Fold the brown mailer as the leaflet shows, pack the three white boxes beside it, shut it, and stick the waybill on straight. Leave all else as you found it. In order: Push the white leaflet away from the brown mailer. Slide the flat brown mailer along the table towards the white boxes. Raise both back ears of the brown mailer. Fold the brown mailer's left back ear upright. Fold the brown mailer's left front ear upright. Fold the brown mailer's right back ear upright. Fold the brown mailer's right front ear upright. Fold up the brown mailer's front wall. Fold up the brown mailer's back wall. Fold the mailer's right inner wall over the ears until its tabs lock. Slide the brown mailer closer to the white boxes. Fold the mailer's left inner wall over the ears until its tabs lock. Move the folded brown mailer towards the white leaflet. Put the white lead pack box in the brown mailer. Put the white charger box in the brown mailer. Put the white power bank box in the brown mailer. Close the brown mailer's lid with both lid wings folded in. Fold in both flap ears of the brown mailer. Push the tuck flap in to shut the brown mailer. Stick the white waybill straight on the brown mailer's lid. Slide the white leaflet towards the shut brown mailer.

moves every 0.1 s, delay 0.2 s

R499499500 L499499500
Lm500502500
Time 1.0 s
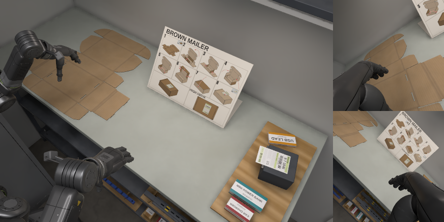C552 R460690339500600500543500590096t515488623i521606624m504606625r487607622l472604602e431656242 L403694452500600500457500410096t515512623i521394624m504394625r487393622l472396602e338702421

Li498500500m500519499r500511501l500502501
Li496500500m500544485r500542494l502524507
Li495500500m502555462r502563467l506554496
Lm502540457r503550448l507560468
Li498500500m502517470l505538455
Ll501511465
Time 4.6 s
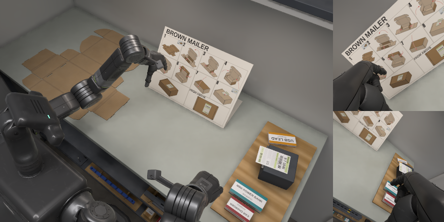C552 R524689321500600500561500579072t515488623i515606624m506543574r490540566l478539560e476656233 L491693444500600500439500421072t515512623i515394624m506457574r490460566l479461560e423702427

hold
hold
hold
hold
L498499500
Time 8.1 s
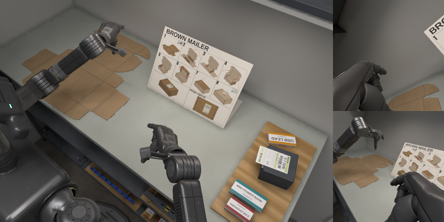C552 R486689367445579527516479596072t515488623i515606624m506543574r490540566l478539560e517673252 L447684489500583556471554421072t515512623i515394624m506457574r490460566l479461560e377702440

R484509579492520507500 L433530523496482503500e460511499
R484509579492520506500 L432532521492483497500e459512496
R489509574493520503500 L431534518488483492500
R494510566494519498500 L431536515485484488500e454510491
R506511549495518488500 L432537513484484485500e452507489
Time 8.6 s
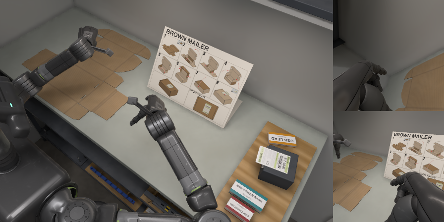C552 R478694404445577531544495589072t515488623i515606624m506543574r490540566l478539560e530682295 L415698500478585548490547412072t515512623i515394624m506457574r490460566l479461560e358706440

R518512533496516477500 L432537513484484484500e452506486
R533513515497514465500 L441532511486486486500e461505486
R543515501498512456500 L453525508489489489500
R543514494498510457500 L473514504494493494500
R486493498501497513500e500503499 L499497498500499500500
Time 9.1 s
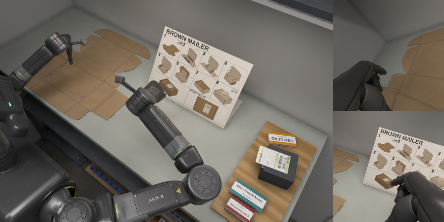C552 R483701422475590535561487578072t515488623i515606624m506543574r490540566l478539560e526679323 L386715505490597523520525405072t515512623i515394624m506457574r490460566l479461560e335710434

hold
hold
hold
hold
L500498499
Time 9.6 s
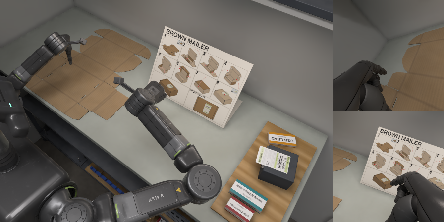C552 R484701422479591535561484577072t515488623i515606624m506543574r490540566l478539560e526678324 L386716505491597522522523405072t515512623i515394624m506457574r490460566l479461560e335710434

L497496504501499499500
L492492513501497498500e507502501
L484489524501495497500e514505501
L476489532499493495500e521507502
L468495536497491495500e524507503
L462505536495490495500e528507503
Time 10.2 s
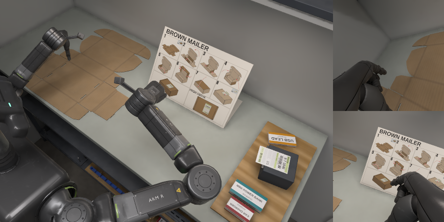C552 R484701422479591535561484577072t515488623i515606624m506543574r490540566l478539560e526678323 L382713512493597522526523406072t515512623i515394624m506457574r490460566l479461560e337711434

L461519532492490495500e531508502
L465532524489492495500e531507500
L473543514487495496500e529506500
L481546506486498497500e526505499
L490542501488500498500e522504499
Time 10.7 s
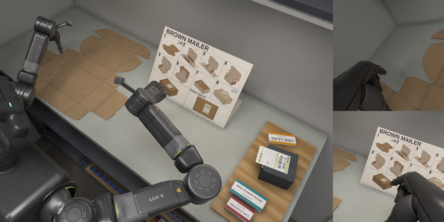C552 R484701422479591535562484577072t515488623i515606624m506543574r490540566l478539560e526678323 L365721526500600508541507409072t515512623i515394624m506457574r490460566l479461560e351714435

L496531498491501498500e516502499
L500517497e509501499
L500506498
hold
hold
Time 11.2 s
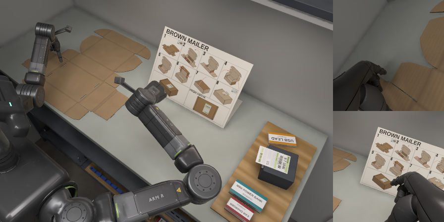C552 R484701422479591535562484577072t515488623i515606624m506543574r490540566l478539560e526678323 L361737526504600492541491409072t515512623i515394624m506457574r490460566l479461560e360715435

hold
hold
L500498498
L500497497
L501496497
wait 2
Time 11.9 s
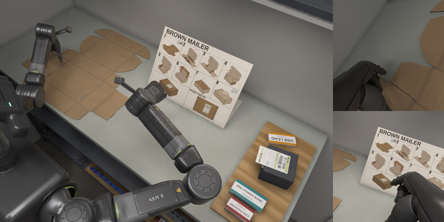C552 R484701422479591535562484577072t515488623i515606624m506543574r490540566l478539560e526678323 L361738526504600492541492409072t515512623i515394624m506457574r490460566l479461560e360716435

hold
R502501500500500499500
R510510504500501495500
R520523510500502489500
R533538517499504483500
R542548522499505479500
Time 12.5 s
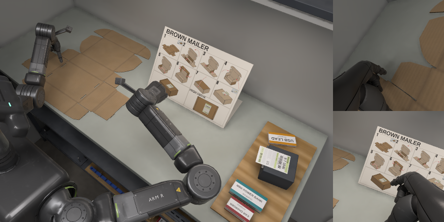C552 R487703424483592535561482577072t515488623i515606624m506543574r490540566l478539560e525679323 L361737526504600493541492409072t515512623i515394624m506457574r490460566l479461560e360716435

R545553524499505477500e492520514
R545552524500504477500e491520515
R538542522500503482500e490517516
R530530520500503487500e490514515
R522516518e492507514
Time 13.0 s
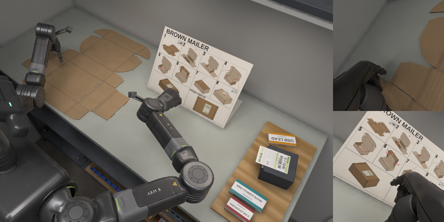C552 R508727435517592534557462573072t515488623i515606624m506543574r490540566l478539560e522687329 L362737526504600493541492409072t515512623i515394624m506457574r490460566l479461560e360716435

R517508517501501497500
R516501518 L500499499499500500500
R516499519 L500498499
R517500519
R517499519
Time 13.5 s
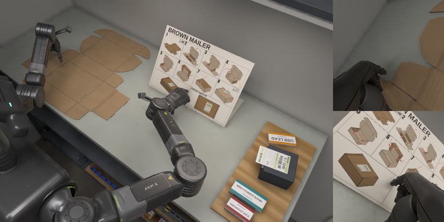C552 R518733445526591534555457572072t515488623i515605624m506543574r490540566l478539560e519691335 L361737526504600492541491409072t515512623i515394624m506457574r490460566l479461560e360716435

R516499518
R514499517e491496515
R512499514
R509499510
R505499505
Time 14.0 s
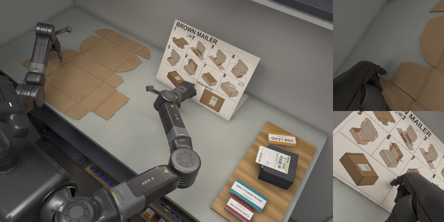C552 R524733453526590534555457572072t515488623i515605624m506543574r490540566l478539560e515690341 L361737526504600492541491409072t515512623i515394624m506457574r490460566l479461560e360716435

R501499500
R491496488i501504499
R477492478498499501500i501505498
R458490478496498503500i500502499e507492492
R444490488492497505500i500501500
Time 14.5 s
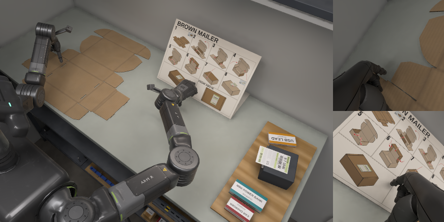C552 R526733455526590534555457572071t515488623i515605624m506543574r490540566l478539560e514690343 L361737526504600492541491409072t515512623i515394624m506457574r490460566l479461560e360715435

R432492501489496507500
R425495510487495508500
R422496514486494509500e468490541
R423496514486494509500e463489542
R423495514486494509500e458490540
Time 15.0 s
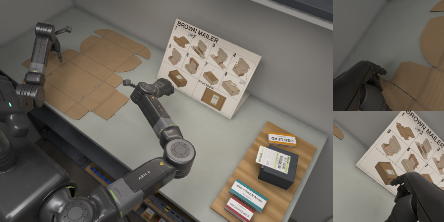C552 R499730451517596523554471579072t515488623i515606624m506543574r490540566l478539560e511687348 L361737526504600492541491409072t515512623i515394624m506457574r490460566l479461560e360715435

R423496513487495509500e452494539
R426497512487495508500e449495536
R432501510488495507500e449498531
R449509505492496506500e461503521
R466517499495498504500
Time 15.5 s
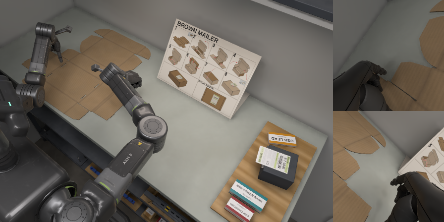C552 R458729457501600499548501588072t515488623i516606624m506543574r490540566l478539560e490682366 L361737526504600492541491409072t515512623i515394624m506457574r490460566l479461560e360716435

R483521495
R492519494
R498511496
hold
hold
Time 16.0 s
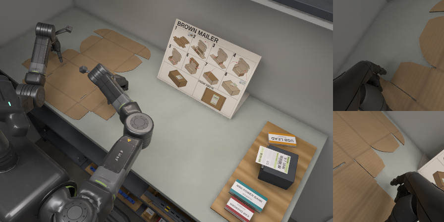C552 R445737457496600492545509589072t515488623i516606624m506543574r490540566l478539560e479686371 L362737526504600492541491409072t515512623i515394624m506457574r490460566l479461560e360716435

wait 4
R501498497
R501497497
hold
hold
hold
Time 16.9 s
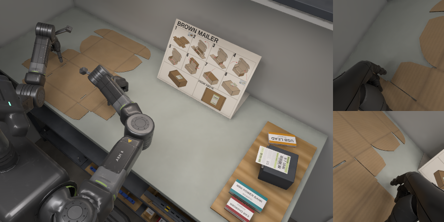C552 R445738456496600492545509589072t515488623i516606624m506543574r490540566l478539560e480687371 L361737526504600492541491409072t515512623i515394624m506457574r490460566l479461560e360716435

R500504498 L500503498
R499508498 L500508497501500500500
R499512497 L500512496
R499511497 L500512497
L499507497
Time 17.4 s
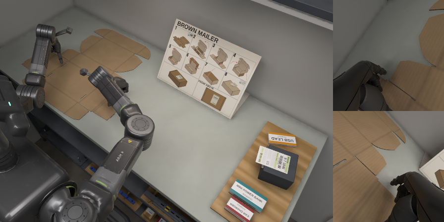C552 R445739456496600492545509589072t515488623i516606624m506543574r490540566l478539560e480687371 L361739526504600492541491409072t515512623i515394624m506457574r490460566l479461560e360717434

R500502498
L500501498
Ri500499501
hold
Ri500498501 L500500499 B497498499
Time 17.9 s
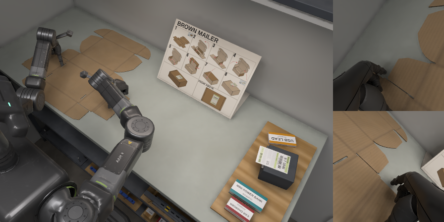C552 R444742456497600493545508589072t515488623i515607623m506543574r490540566l478539560e480689371 L361742525504600493541492409072t515512623i516394623m506457574r490460566l479461560e359719433

B489492498
Li500502501 B477484497
Ri498496501 B465476496
Ri498493503 Li499508503 B456470496
Ri498491503 Li499509503 B451467495
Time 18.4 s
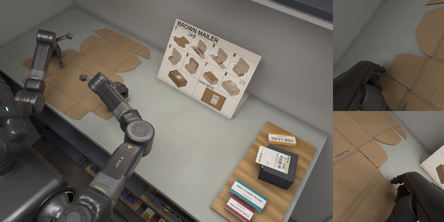C552 R445742452497600493545508589074t515488623i517611622m506543574r490540566l478539560e480689365 L362743522503600493541493409075t515512623i516388621m506457574r490460566l479461560e360719428

Li499506502 B450465495
Ri500495502 B452467495
B457470495
Ri500499500 Li500501500 B465476496
R500501500i500498501 Li500501500 B476483497
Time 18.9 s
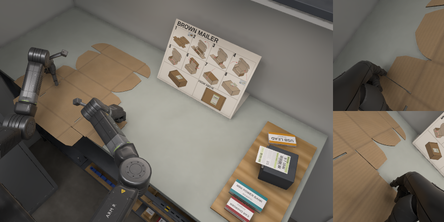C552 R445742416496600493547508588071t515488623i515603624m506543574r490540566l478539560e479689333 L364742488503600493539492408071t515512623i515396624m506457574r490460566l479461560e360719398

B488492499
Ri500499500
Li500497499
Li501495499
Ri502502500 Li502492498
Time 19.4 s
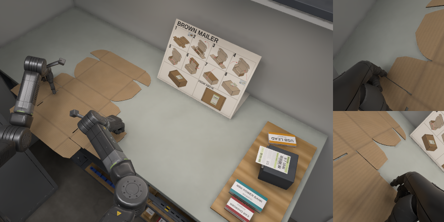C552 R445742405497600493548508587070t515488623i514603624m506543574r490540566l478539560e477689319 L364742477504600493539492408069t515512623i514401626m506457574r490460566l479461560e360719385

Ri502504499 Li502491497
Ri502504499 Li502493498
Ri503504499 Li502494498
Ri503504499 Li502493498
Ri503503499
hold
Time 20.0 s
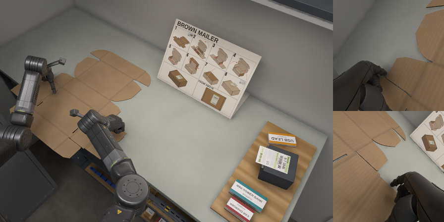C552 R445742406497600493548508587071t515488623i514604624m506543574r490540566l478539560e478689320 L364742478503600493539492408071t515512623i515395624m506457574r490460566l479461560e360719385

R500499499500500500500i502501500 L500499499500500500500
Ri502499500 Li500497499
Ri501497501 Li500498499
Ri501496501 Li500499500
Ri500495502
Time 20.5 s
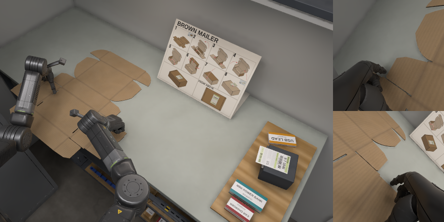C552 R445742406497600493548507587072t515488623i516605624m506543574r490540566l478539560e478689319 L364742478503600493539492408073t515512623i516392623m506457574r490460566l479461560e360719385

Ri500494502 Li500500501
Ri500493502 Li500501500
Ri500492502
Li500501500
Ri500493502
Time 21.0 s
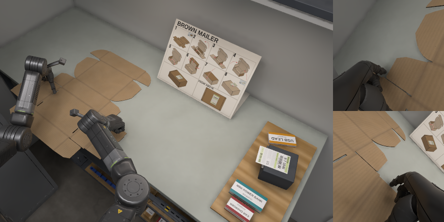C552 R445742406497600493548507587070t515488623i516602625m506543574r490540566l478539560e478689319 L364742478503600493539492408072t515512623i516394623m506457574r490460566l479461560e359719385

Ri500493502 Li499499500
hold
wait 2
Ri500495501 L500499499
Ri500496500 Li500502501
hold
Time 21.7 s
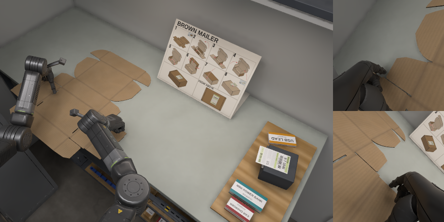C552 R445741406497600494548507587068t515488623i516599626m506543574r490540566l478539560e478689319 L364742478503600493539492408073t515512623i515393623m506457574r490460566l479461560e359719385

Ri499497500
Li500502501
Ri499496501
Ri500495501 Li500502501
hold
Ri500494502
Ri500493502 Li500502501
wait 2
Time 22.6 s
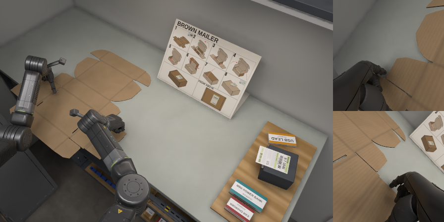C552 R445741406497600494548507587068t515488623i515598625m506543574r490540566l478539560e478689319 L364742478503600493539492408072t515512623i515394624m506457574r490460566l479461560e360719385

Ri500495501
Le506500500
Ri500496501 Le518500499
Ri500497500 Le530498498
Le535495498
Ri500498500 Li499502501e536492498
